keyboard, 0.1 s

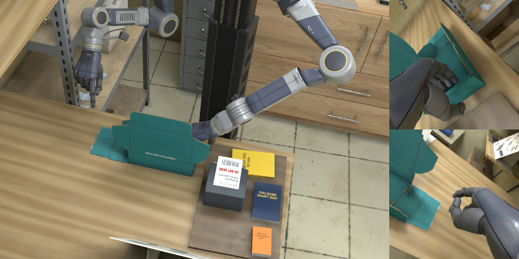R -248 1172 1208, 7 99 -10, -22 -8 -97, 0, tips 32 78 94, 29 110 122, 5 40 64, -10 38 59, -22 37 54. L 88 1275 1075, -2 100 -7, 96 0 -27, 40, tips 15 -19 124, 21 -74 126, 4 -74 125, -12 -75 122, -27 -76 109. Base. Camera 2174, 5 74 67, 100 -6 0

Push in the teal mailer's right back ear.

L> r7 x1
